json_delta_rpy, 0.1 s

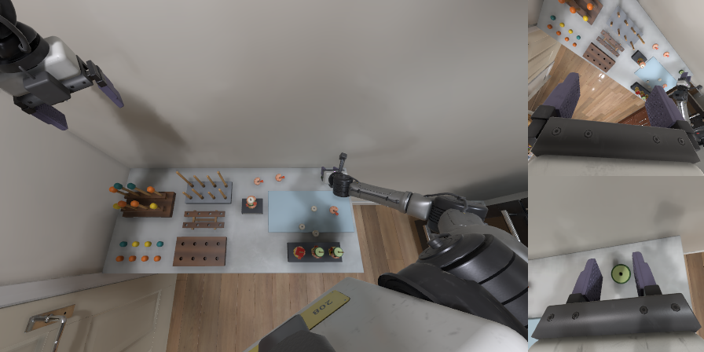R 360 -478 74, 58 -33 -74, -50 -87 0, 45. L 593 134 637, 0 0 -100, 0 -100 0, 94. Base. Head -30 69. Camera 208 -28 926, 31 -18 -93, -50 -86 0

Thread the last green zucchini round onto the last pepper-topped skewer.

{"right": {"position": {"x": -0.1, "y": 0.2, "z": -0.5}}}
